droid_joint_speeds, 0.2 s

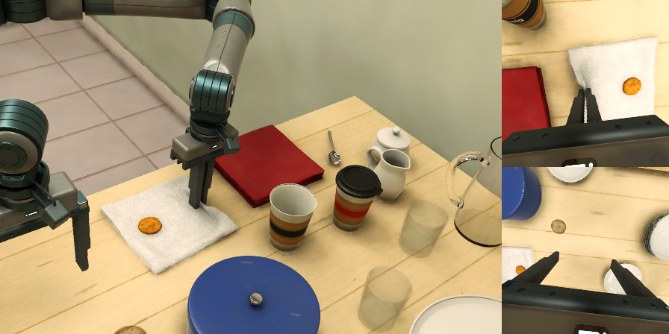R joints 96 6 -80 66 -89 102 -119, 690 18 158, 0 0 -100, 0 -100 0, 128. L joints 91 68 -95 112 91 -83 50, 533 401 14, 1 -6 -100, 10 -99 6, 6. Torso joints 544. Camera 1307 -142 892, -58 51 -63, 58 81 11

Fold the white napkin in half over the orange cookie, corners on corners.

[0.00, 0.00, 0.00, 0.00, 0.00, 0.00, 0.00, 0.00, -0.01, -0.01, 0.00, 0.02, -0.01, 0.01, 0.03, 0.95, 0.000]
